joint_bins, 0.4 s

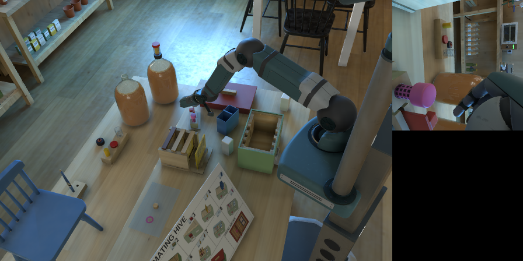R joints 2 69 82 -21 -57, 749 -40 895, 38 -52 -76, 76 65 -6, 25, tips 15 19 125, 15 74 125, 6 44 75. Torso joints 796. Base. Camera -165 808 2065, 49 -46 -74, -75 -66 -8

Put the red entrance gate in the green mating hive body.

128 141 120 123 128 66 128 128 128 128 128 128 128 128 128 128 128 128 128
